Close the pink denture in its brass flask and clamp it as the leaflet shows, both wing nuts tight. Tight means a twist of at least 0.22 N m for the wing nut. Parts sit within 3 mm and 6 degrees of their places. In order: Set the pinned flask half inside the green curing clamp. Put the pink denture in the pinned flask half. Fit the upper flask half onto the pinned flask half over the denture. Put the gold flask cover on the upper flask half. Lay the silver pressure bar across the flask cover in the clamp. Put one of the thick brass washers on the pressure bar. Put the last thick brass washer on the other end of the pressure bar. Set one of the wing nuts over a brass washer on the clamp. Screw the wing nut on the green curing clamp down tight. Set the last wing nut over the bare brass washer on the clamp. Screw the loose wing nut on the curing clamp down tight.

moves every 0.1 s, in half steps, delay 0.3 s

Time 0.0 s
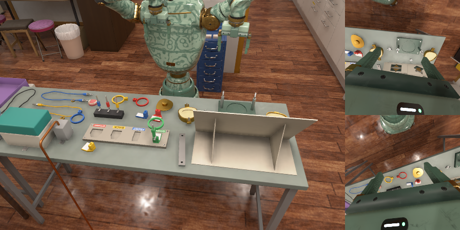C543 R479645555501600500596499471110e410597578 L567644506500600500596500471110e604592568

hold
R492504503 L499498502
R477510508
R453518515
R430528523
R413536529
R406538531502500501500
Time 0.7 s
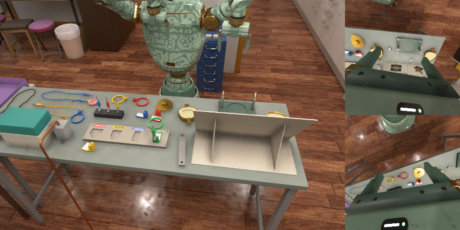C543 R476646556501600500596499471110e407598578 L567644506500600500596500471110e604592568

R408538530
R418534527
R437526522
R457516515501500503500
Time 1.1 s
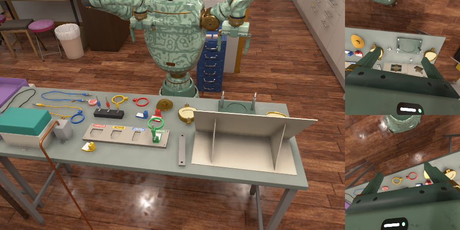C543 R457654561501600500596499471110e390604586 L567644506500600500596500471110e604592568

R477508508
hold
hold
R500500500 L500500500
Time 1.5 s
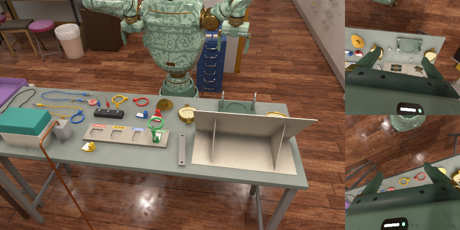C543 R444659565500600500596500471110e379609596 L567644506500600500596500471110e604592568

B501501500
B503505501
B507509503
B510514505
B514518506
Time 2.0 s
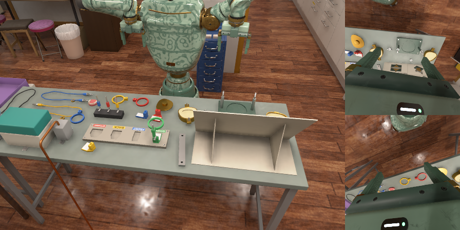C543 R444660565500600500596500471110e378609596 L567644506500600500596500471110e604592568

B517522506
B519526507
B521529509
B523532510
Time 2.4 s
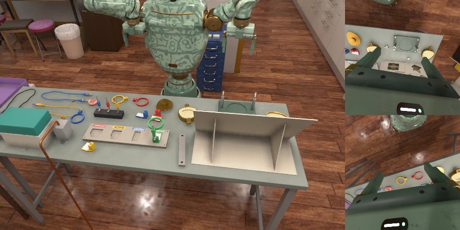C543 R449660559500600500596500472110e383609589 L572644502500600500596500473110e610592564

B525534510
B526535510
B527537511
B527537511
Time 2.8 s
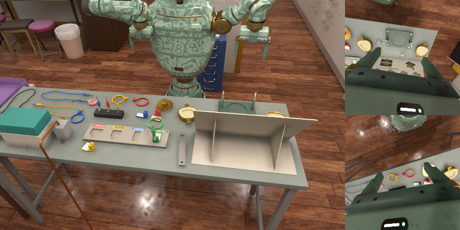C543 R460660545500600500597500475110e394609574 L585644491500600500597500475110e621592554

B527537511
B527536511
B526534511
B524533510
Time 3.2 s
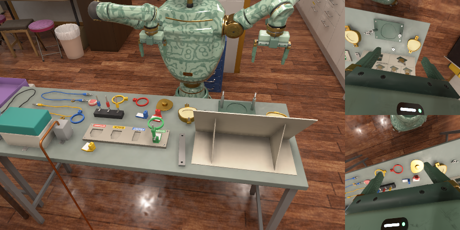C543 R475660528500600500597500478110e408609555 L602644478500600500598500478110e635592543

B522530509
B520527508
B517524507
B514520506
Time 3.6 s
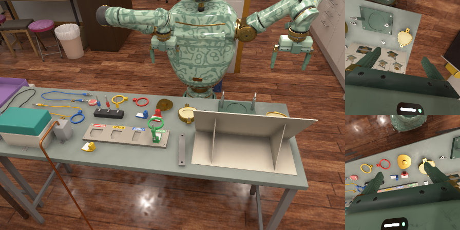C543 R490660512500600500598500481110e422609537 L618645466500600500598500481110e650592532

B512516505
B509511503
B505506502
hold
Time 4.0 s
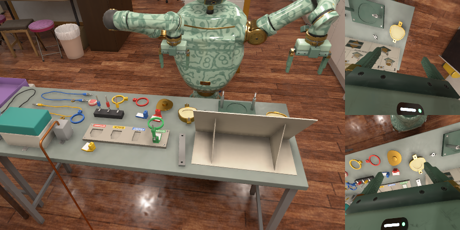C543 R501660502500600500599500483110e432609525 L630645459500600500599501484110e660592525

hold
hold
hold
R503514493500504500500
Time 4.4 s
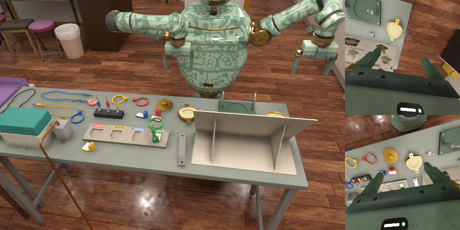C543 R504660498500600500599500484110e435609521 L634645456500600500599500484110e663592523

R506530485500510500500
R511552474500522500500
R516568466500534500500
R518582460500546500500
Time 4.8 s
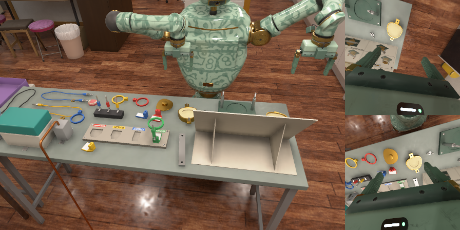C543 R504661498500600500598500483110e435610520 L634644457500600500599500484110e663592523

R520586456497552501500
R520588456497554501500
R520588456498554499500
R518580460498546499500
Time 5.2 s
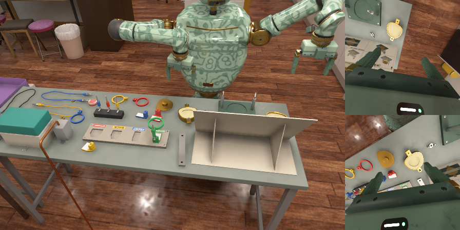C543 R507675491500600501591501459110e438617513 L634644457500600500599500484110e663592523

R514568465498534499500
R511550474498522499500
R507532483498512499500
R504516491498506499500
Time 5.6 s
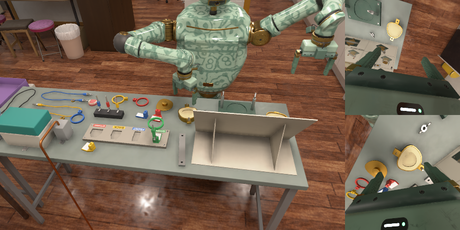C543 R512693481500600501570501428110e444629505 L634644456500600500599500484110e663592523

hold
hold
hold
hold
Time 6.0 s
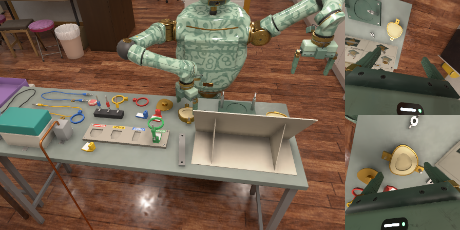C543 R513702477500600500561500421110e446634502 L634644457500600500599500484110e663592523

hold
hold
R501498503
hold
R499498502
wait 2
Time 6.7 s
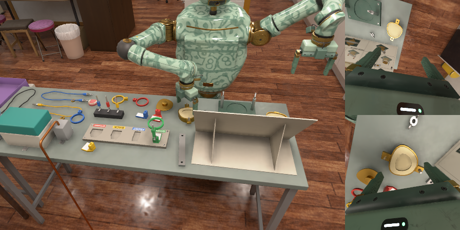C543 R514702477500600500561500421110e446634503 L634644457500600500599500484110e663592523

R502506501
R504514500498502499500
R504526500
R502536501
R500538500
R499532502
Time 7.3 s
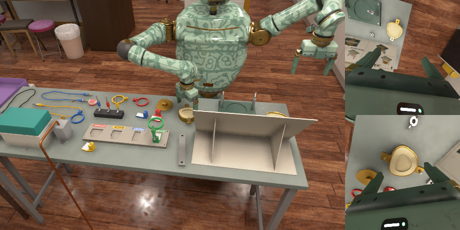C543 R514703477501600500560499420110e446635502 L634644457500600500599500484110e663592523

R499526502
R499520502
R499514502
R500508500
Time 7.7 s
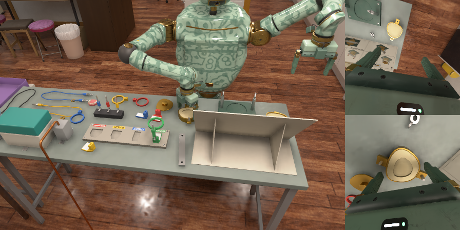C543 R514711477501600499560499420110e447640502 L634644456500600500599500484110e663592523

hold
R502500501
R502500501500500500460
R499500502500500500460
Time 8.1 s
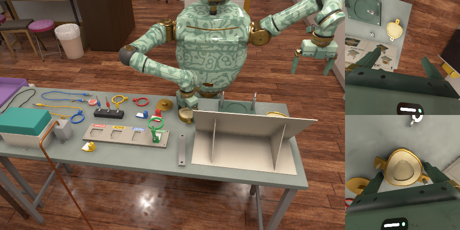C543 R514714477501600499560499420110e447642501 L634644457500600500599500484110e663592523

R499498502500500500460
R499498502500500500490
R500498500500500500490
R500498500500500500490
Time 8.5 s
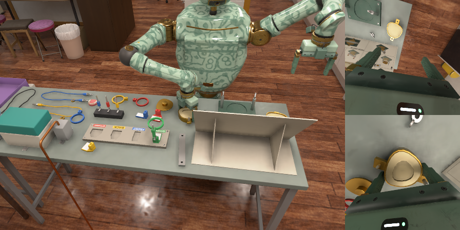C543 R514714477501600500560499420095e447642501 L634644457500600500599500484110e663592523

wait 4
R499478502
R502456501
R506424500
R514398503499502502500
R524396503499518502500
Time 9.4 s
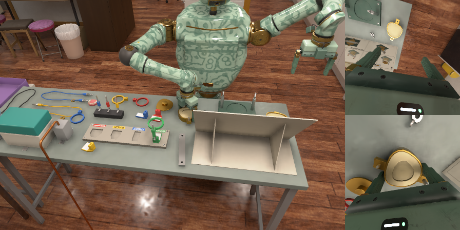C543 R514713477501600500560499420096e447641501 L633645456500600500599500484110e663592523

R535410503500536500500
R543432505500554500500
R547452506498564499500
R547468506498568499500
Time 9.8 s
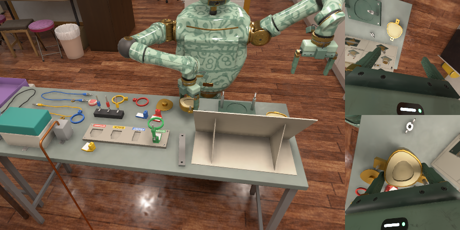C543 R517695477500600499556500417096e449630501 L633644457500600500599500484110e663592523

R546476508500570500500
R545482507500572500500
R543482507497572501500
R543482507497572501500
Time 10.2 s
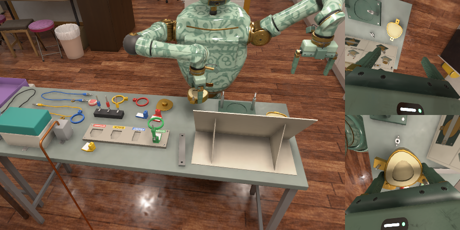C543 R526684478500600499514499401096e456626498 L634644456500600500599500484110e663592523

R540484508498570499500e538514485
R538484507498572499500e536516486
R538484507500572500500e537508489
R539482505500572500500
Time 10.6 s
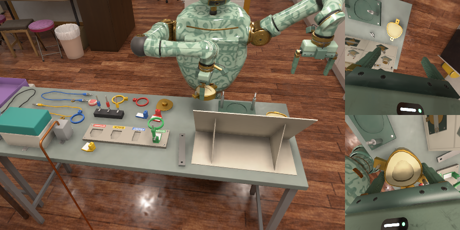C543 R536681480499600500461499408096e465626495 L634644456500600500599500484110e663592523

R539482505498570499500
R538482507498572499500
R538484507498572499500
R538484507498572499500
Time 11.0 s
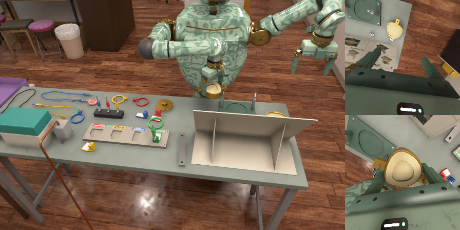C543 R544678481499600501419500441096e473629492 L634644456500600500599500484110e663592523

R540484508498572499500
R541482506498572499500
R543482507498570499500
R543480507500570500500
